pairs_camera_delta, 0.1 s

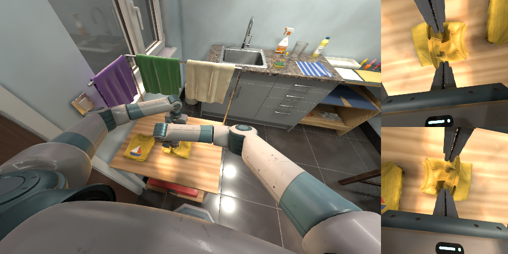R -111 119 812, 7 38 92, 97 18 -15, 2. L -86 37 872, -1 64 77, -97 -19 15, 3. Base. Head 14 52. Camera 1618, 0 -61 -79

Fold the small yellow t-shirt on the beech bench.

R: position x=-20 y=+6 z=+17 rotation rx=+0.2 ry=-0.2 rz=+0.1 grip=-2 | L: position x=-21 y=+6 z=+17 rotation rx=+0.1 ry=-0.1 rz=+0.1 grip=-3 | base forward=+0 left=+0 turn_left=+0.0 | head pan=+0.2 tilt=+0.0
